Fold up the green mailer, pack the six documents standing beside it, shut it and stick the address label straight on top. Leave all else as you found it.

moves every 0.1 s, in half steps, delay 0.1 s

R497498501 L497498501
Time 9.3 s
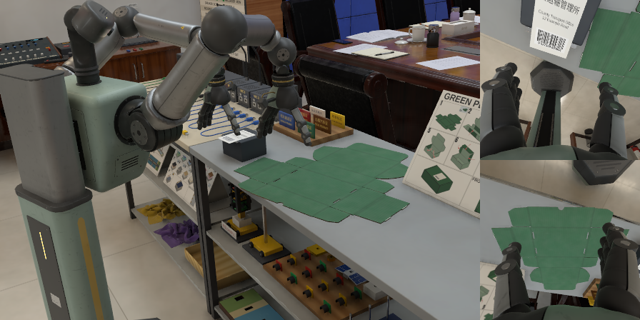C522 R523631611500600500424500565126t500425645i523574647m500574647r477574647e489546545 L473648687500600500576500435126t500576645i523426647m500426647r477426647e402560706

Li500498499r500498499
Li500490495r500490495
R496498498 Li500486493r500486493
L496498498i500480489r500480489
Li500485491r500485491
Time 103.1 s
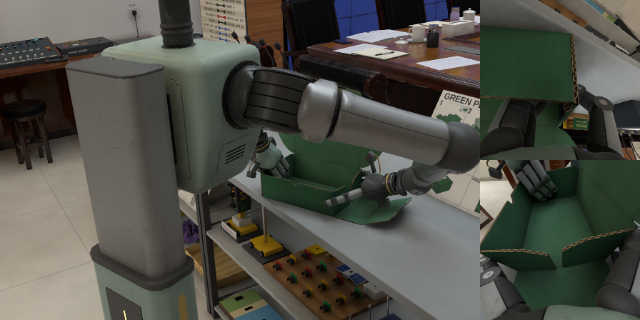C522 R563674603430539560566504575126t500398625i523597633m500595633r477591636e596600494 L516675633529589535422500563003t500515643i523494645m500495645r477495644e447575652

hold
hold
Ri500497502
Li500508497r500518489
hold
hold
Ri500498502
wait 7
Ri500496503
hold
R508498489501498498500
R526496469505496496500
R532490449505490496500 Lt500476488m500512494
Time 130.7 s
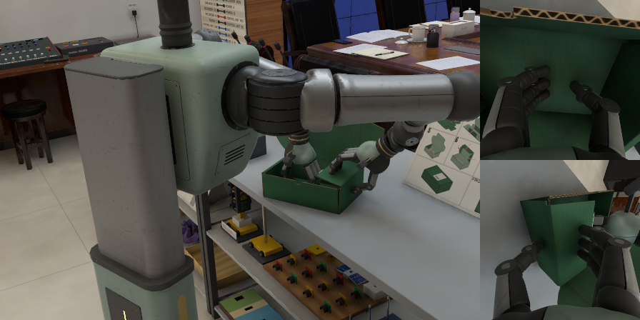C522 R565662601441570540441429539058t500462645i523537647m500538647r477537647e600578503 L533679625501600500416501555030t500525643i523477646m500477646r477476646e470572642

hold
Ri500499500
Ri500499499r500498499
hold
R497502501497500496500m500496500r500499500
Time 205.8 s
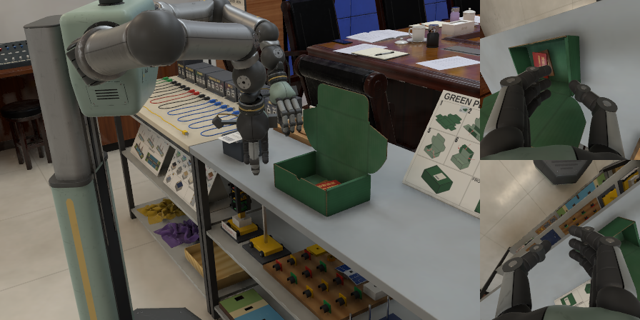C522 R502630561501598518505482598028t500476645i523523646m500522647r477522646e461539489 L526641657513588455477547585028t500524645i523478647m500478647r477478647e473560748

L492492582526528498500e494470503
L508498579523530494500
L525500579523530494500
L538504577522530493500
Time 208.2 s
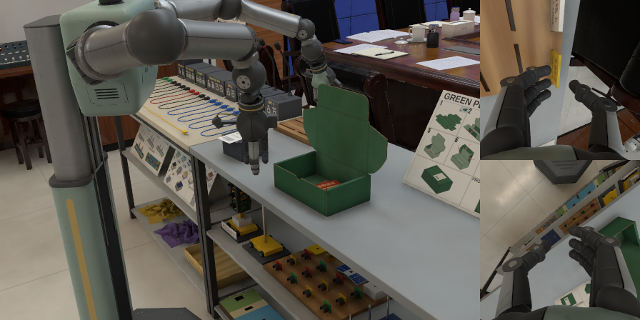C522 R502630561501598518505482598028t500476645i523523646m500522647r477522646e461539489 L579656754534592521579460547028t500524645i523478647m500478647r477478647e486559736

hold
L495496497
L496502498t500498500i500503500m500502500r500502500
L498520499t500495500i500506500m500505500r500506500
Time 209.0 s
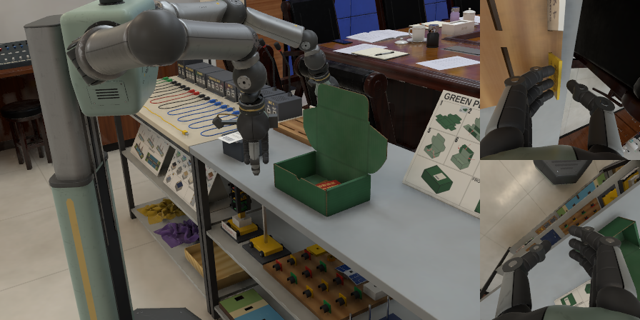C522 R502630561501598518505482598028t500476645i523523646m500522647r477522646e461539489 L580664754535591520579460546018t500519645i523484647m500483647r477485647e488563734

L496510498t500495500i500506500m500505500r500506500
L496506498t500495500i500506500m500505500r500506500
L498504499t500495500i500506500m500505500r500506500
L498502499t500500499i500501500m500505500r500501500
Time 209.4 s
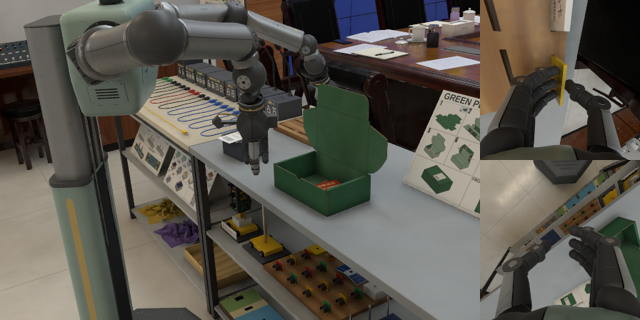C522 R502630561501598518505482598028t500476645i523523646m500522647r477522646e461539489 L579666754535591521579459546007t500515645i523491647m500489647r477491647e488565734

L496502498t500500499i500500499m500506500r500500499
Lt500496499i500503499m500501500r500503499
Lt500491498i500505499m500501499r500505499
L496498498t500487496i500506498m500502498r500506498
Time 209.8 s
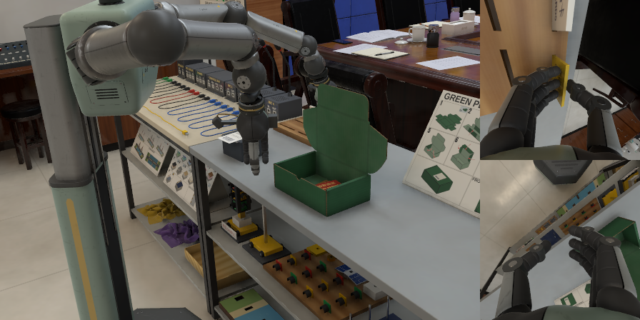C522 R502630561501598518505482598028t500476645i523523646m500522647r477522646e461539489 L579667754535591520579459546005t500515646i523492647m500492647r477493647e488565734

L496496498i500506498m500503498r500506498
L496494500t500489495m500504498r500506497
L494490499i500507497
L493484496
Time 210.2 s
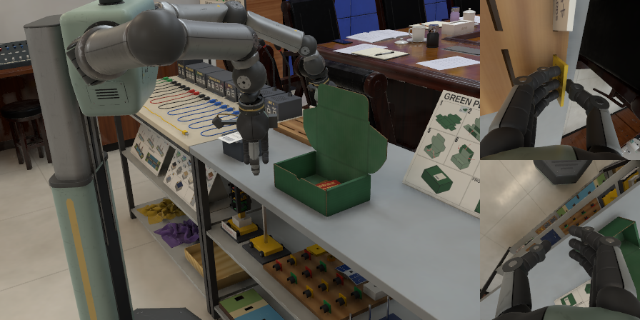C522 R502630561501598518505482598028t500476645i523523646m500522647r477522646e461539489 L579666753535591520579460546003t500513645i523492647m500492646r477493647e487564735

L491478495
L488468496
L486458492
L479442489
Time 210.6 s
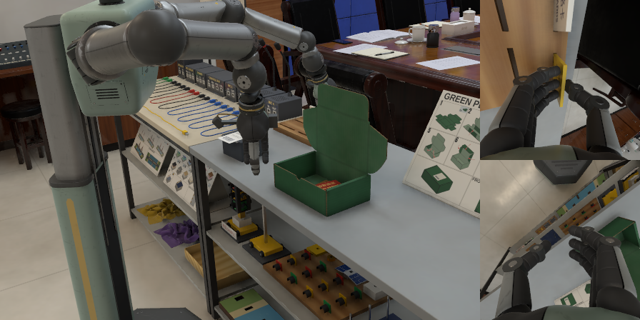C522 R502630561501598518505482598028t500476645i523523646m500522647r477522646e461539489 L577660752535591521579459546002t500512644i523492647m500492646r477493647e484560738

L475434487t500492497r500507497
L481452492
hold
hold
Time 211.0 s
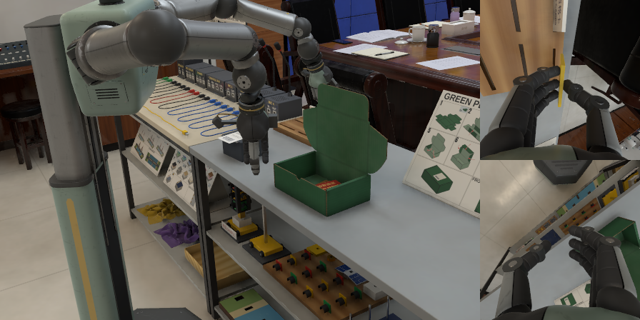C522 R502630561501598518505482598028t500476645i523523646m500522647r477522646e461539489 L573651751535591520579459546002t500512644i523492647m500492646r477493647e480555742

hold
hold
L496496498
L495494497
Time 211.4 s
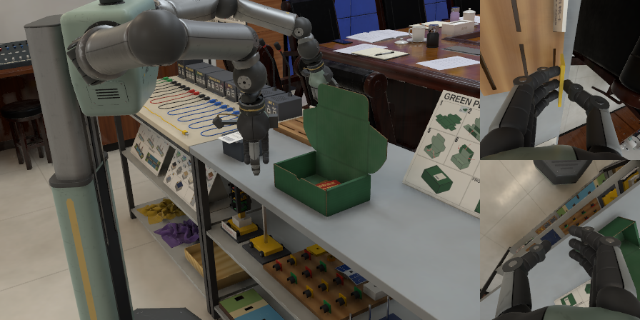C522 R502630561501598518505482598028t500476645i523523646m500522647r477522646e461539489 L574651751535591520579459546002t500512644i523492647m500492646r477493647e480555742

L496494495
hold
hold
hold
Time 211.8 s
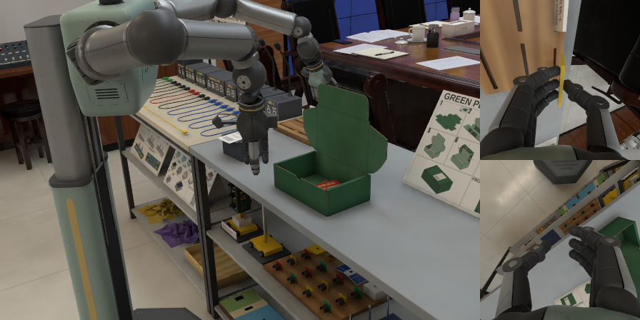C522 R502630561501598518505482598028t500476645i523523646m500522647r477522646e461539489 L573651750535591520579459546002t500512644i523492647m500492646r477493647e480555742

L466474479t500493498r500508497
L437452461497496501500e460470533
L432452450492488502500
L439470440487480507500
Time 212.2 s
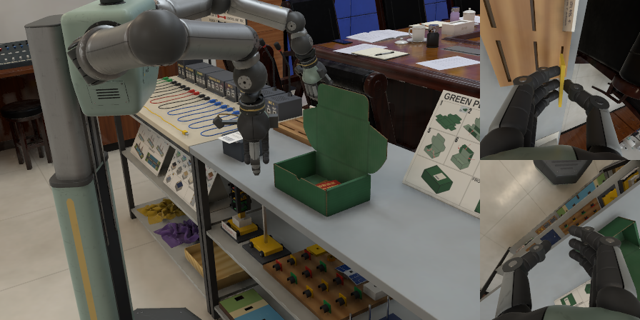C522 R502630561501598518505482598028t500476645i523523646m500522647r477522646e461539489 L562643741533592519576462552002t500512645i523492647m500492646r477493647e473550748

L450486432483476511500
L455494428480472512500
L455496428480470512500
L454494430480470512500
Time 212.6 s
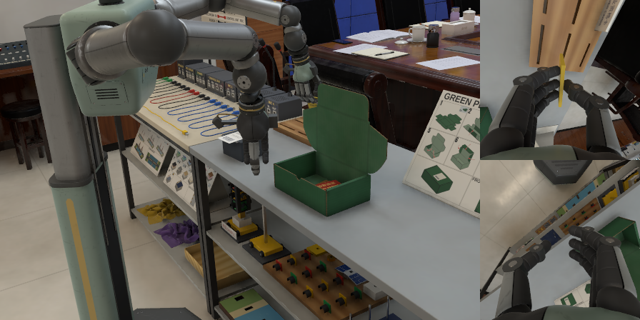C522 R503630561501598518505482598028t500476645i523523646m500522647r477522646e461539490 L554642728524596512568474569002t500512645i523492647m500492646r477493647e473550748

L451494431478470511500e508496493
L453494432479470509500e505496496
L452494429479470509500e505498496
L454496430478472511500e504504497
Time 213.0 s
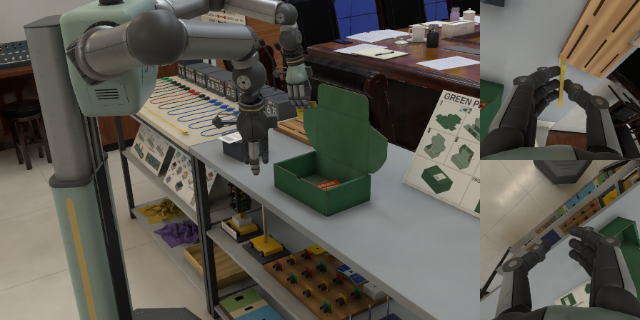C522 R502630561501598518505482598028t500476645i523523646m500522647r477522646e461539489 L544641713516599502551490585002t500512645i523492647m500492646r477493647e473549748

L453494432478472511500
L452496433481472510500
L453496432481470510500
L454496430478470511500
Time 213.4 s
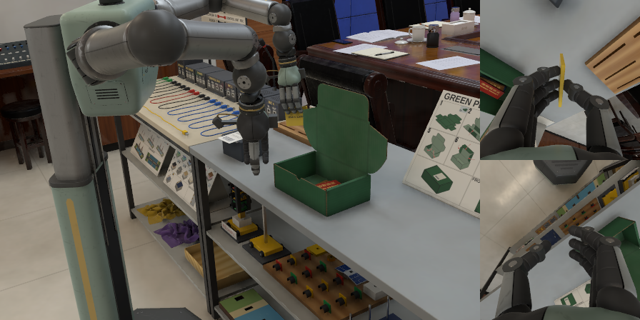C522 R502630561501598518505482598028t500476645i523523646m500522647r477522646e461539489 L534641697509599490531507595002t500512645i523492647m500492646r477493647e472551748

L455494432478472511500
L453494432479472509500i500508497r500508496
L453496432479470509500
L455496432479470509500e495506502
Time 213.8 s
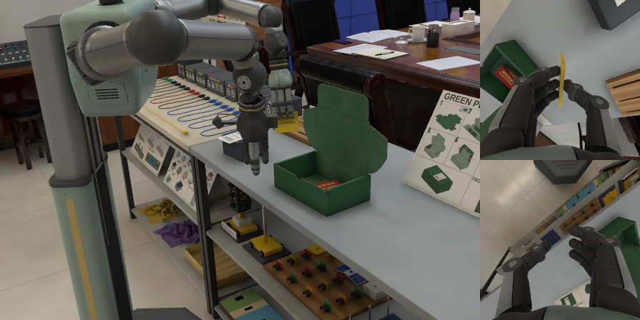C522 R502630561501598518505482598028t500476645i523523646m500522647r477522646e461539489 L525640682506597477508523597002t500512645i523492647m500492646r477494647e470554750

L464496428479472509500
L475498428477472508500
L492500426478474507500
L507502424478476504500
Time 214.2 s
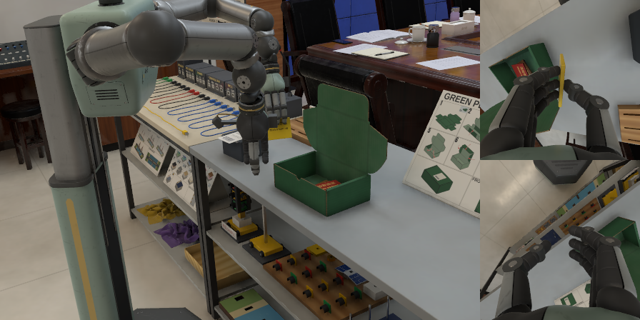C522 R502630561501598518505482598028t500476645i523523646m500522647r477522646e461539489 L520640666507593463487537592002t500512645i523493647m500493646r477494647e471556749

L525504420479476500500
L541504420480476499500e539516469
L552506416479478498500e545518463
L556506417480478496500e541526461
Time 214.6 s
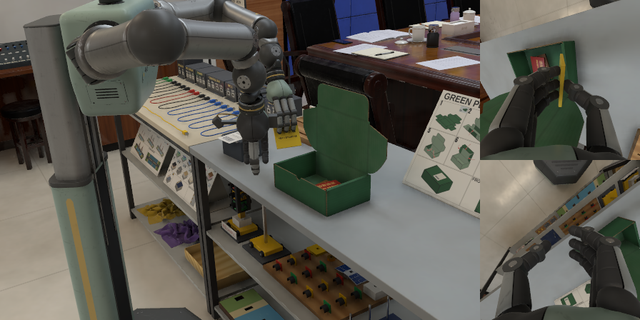C522 R502630561501598518505482598028t500476645i523523646m500522647r477522646e462538490 L529641648515586452471551581002t500512645i523493647m500493646r477494647e479560743

L557508419480478496500e541532458
L558506418478478495500e541528454
L555516423478480495500e536536454
L549526429479482493500e526550460
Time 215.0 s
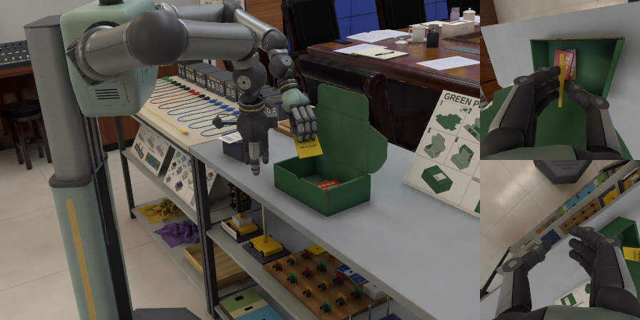C522 R502630561501598518505482598028t500476645i523523646m500522647r477522646e461539489 L542643630525578442461563567002t500512645i523493647m500493646r477494647e488566734

L537550447480486491500e514560469
L526572464481490490500
L515582481483494489500
L506578492487498491500
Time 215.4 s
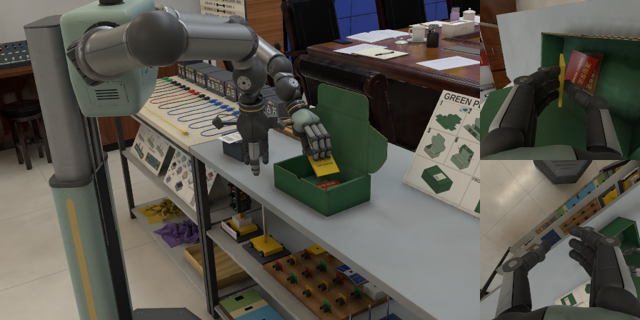C522 R502630561501598518505482598028t500476645i523523646m500522647r477522646e461539489 L549657620534567435460573555002t500512645i523493647m500493646r477494647e489580729

L501566498492500494500
L499542502
L497522501
L497508501
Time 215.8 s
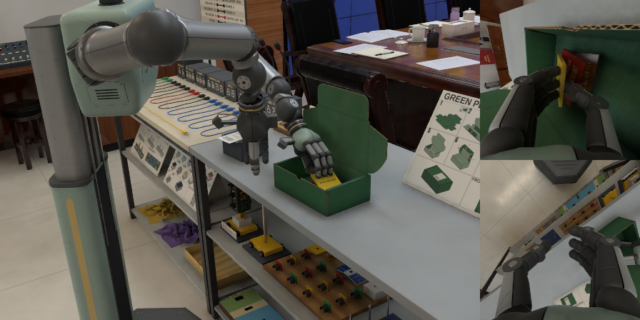C522 R502630561501598518505482598028t500476645i523523646m500522647r477522646e461539489 L549667620536564432462576552002t500513645i523493647m500493646r477494646e488587727

hold
Lm500502499r500509496
hold
hold
L498500504
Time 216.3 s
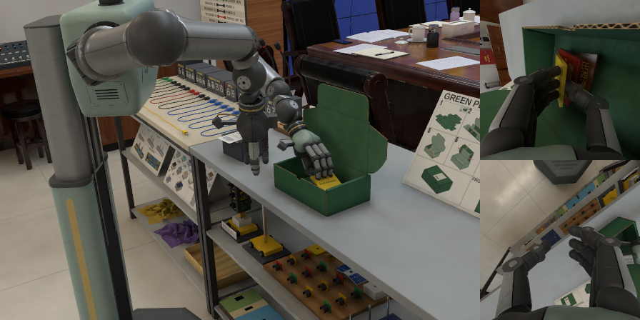C522 R502630561501598518505482598028t500476645i523523646m500522647r477522646e461539489 L549667620536564432462576552002t500513645i523493647m500493646r477494646e488587727

hold
L499500502
L499500502
hold
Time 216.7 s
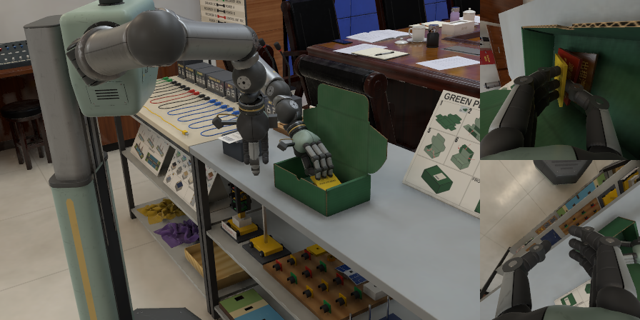C522 R502630561501598518505482598028t500476645i523523646m500522647r477522646e461539489 L549668620536564432462576552003t500513645i523493647m500493646r477494646e487587727

hold
Lt500496498i500504498m500501500r500504498
L498498504t500499500i500500501m500500501r500501500
L495498504t500501500i500499500m500499500r500499500
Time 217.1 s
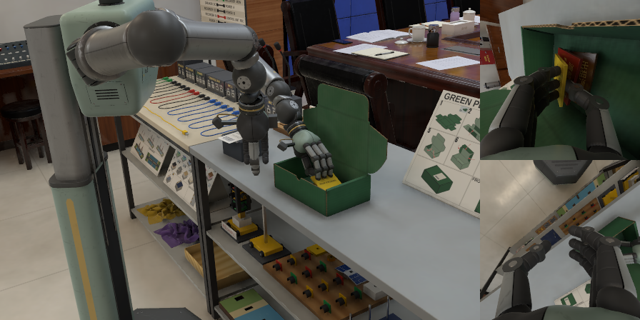C522 R502630561501598518505482598028t500476645i523523646m500522647r477522646e461539489 L549668620536564432462576552003t500514645i523493647m500493646r477493646e487587727

Li500499500
L496498503t500501499i500499499m500499499r500499499
L496496507i500498500m500498500r500499500
L488492518t500504499i500495500m500495500r500494500e492490514
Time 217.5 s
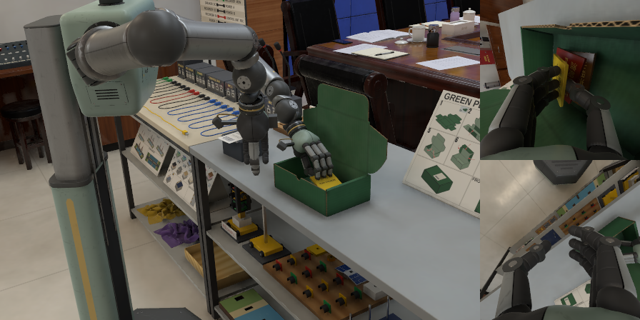C522 R502630561501598518505482598028t500476645i523523646m500522647r477522646e461539489 L548668621536564432462576552007t500516645i523491647m500491646r477492646e487587728

L481486531t500508499i500489499m500491500r500489500e486482526
L479466534504500502500t500510499i500488499m500488500r500487500e488470530
L482442529509500505500t500507500e495458527
L485420524514504508500e503440520
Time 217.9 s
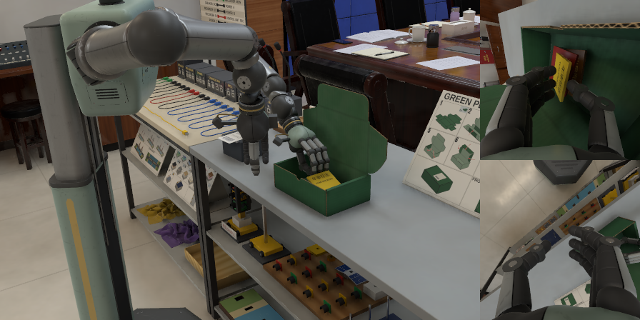C522 R502630561501598518505482598028t500476645i523523646m500522647r477522646e461539489 L545662627535566434461575554023t500523645i523481646m500482646r477481646e484581734

L482410525518506509500t500500501e506432514
L475422539520510509500t500499500e500432516
L463444557524516506500
L450466573524524506500
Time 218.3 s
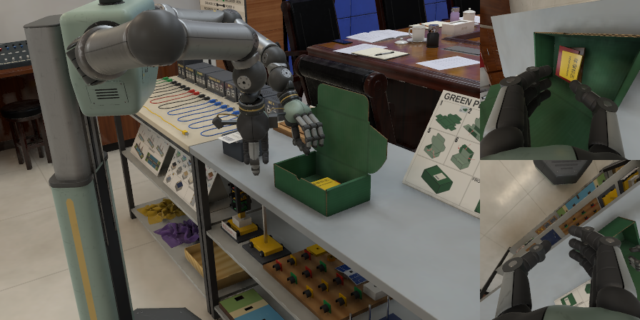C522 R502630561501598518505482598028t500476645i523523646m500522647r477522646e461539489 L540646634528576441460565565029t500525645i523478646m500478646r477478647e483567739

L443476585525528504500
L439484592527528505500
L444486592528528503500
L456488590526530503500
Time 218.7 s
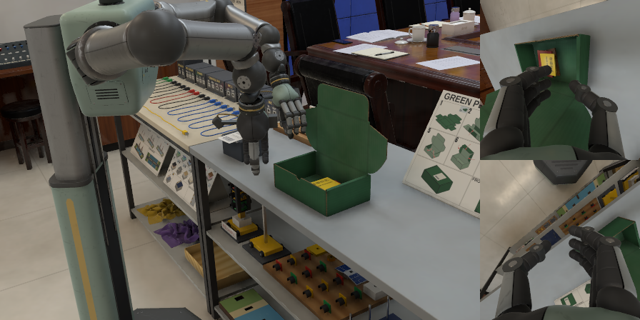C522 R502630561501598518505482598028t500476645i523523646m500522647r477522646e461539489 L528642653515587452473550582028t500524645i523478646m500478646r477478647e475559747

L470492590524530502500
L486496594526530498500e483476511
L500498598525530495500e486476509
L516500597523530494500
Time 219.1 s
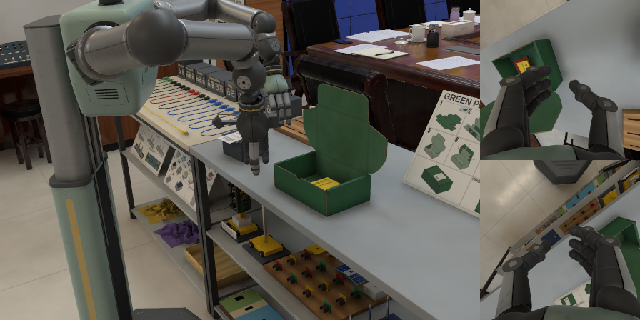C522 R502630561501598518505482598028t500476645i523523646m500522647r477522646e461539489 L523640675507594468496532594028t500524645i523478646m500478646r477478647e469555751

L527504601523530492500
L532506601524532490500
L535504600522530489500
L535504600522530489500
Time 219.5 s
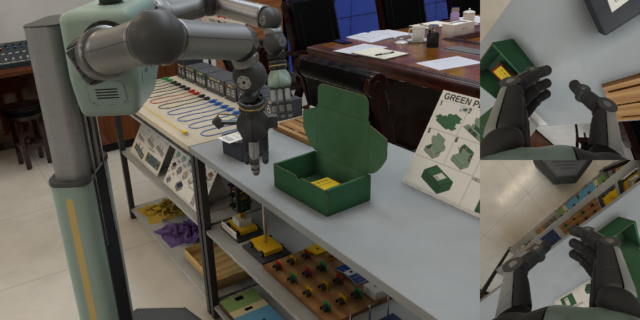C522 R502630561501598518505482598028t500476645i523523646m500522647r477522646e461539490 L528641695507598480517519597028t500524645i523478646m500478646r477478647e467553752

L532506601522530489500e495490502
L531506598522530489500
L535504600522530489500
L533504599524530490500
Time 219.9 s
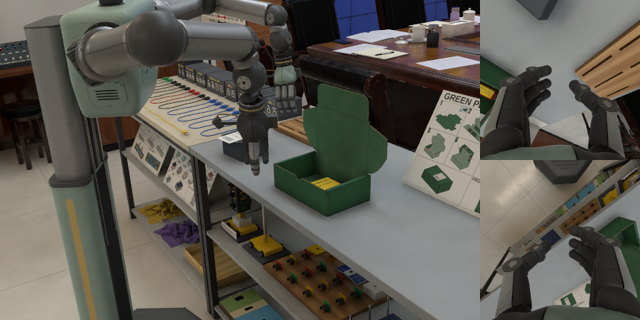C522 R502630561501598518505482598028t500476645i523523646m500522647r477522646e461539489 L536643717511599493539502592028t500524645i523478646m500478646r477478647e464552754

L531506598524530490500
L532504597522530489500
L532504597522530489500e496498503
L533504599522530489500
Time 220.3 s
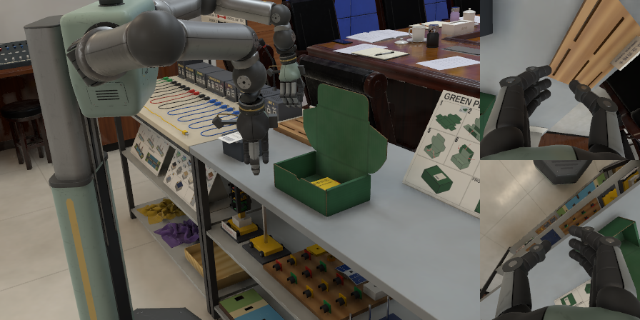C522 R502630561501598518505482598028t500476645i523523646m500522647r477522646e461539489 L544645742519598507561483577028t500524645i523478646m500478646r477478647e463553755

L534504598520530488500
L531506598522530489500
L532506597522530489500
L537512592520528488500
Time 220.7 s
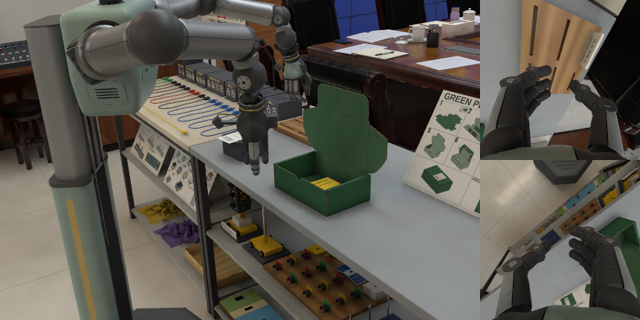C522 R502630561501598518505482598028t500476645i523523646m500522647r477522646e461539489 L550646762527595515573469561028t500524645i523478646m500478646r477478647e461554756

L540522583516522491500
L550542563510514494500
L557556542505506496500
L538540518
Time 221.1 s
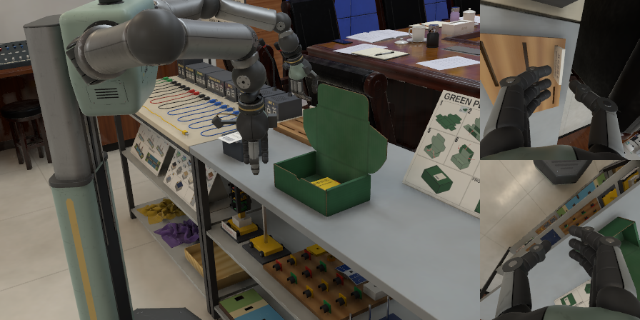C522 R502630561501598517505483598028t500476645i523523646m500522647r477522646e461539489 L562655780534592520579460546028t500524645i523478646m500478646r477478647e470559750

hold
L497498496501500498500
hold
hold
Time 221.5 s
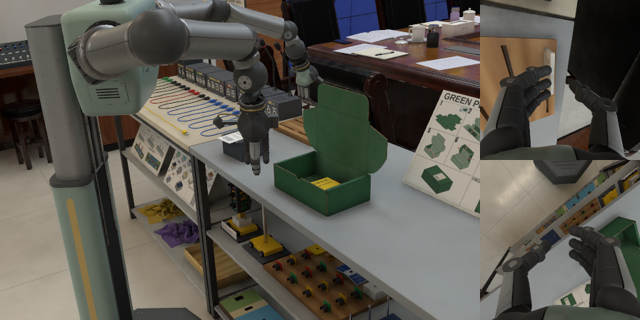C522 R502630561501598518505482598028t500476645i523523646m500522647r477522646e461539489 L564657780535591520579460546028t500524645i523478646m500478646r477478647e472560749

hold
L500498496
hold
L497496496
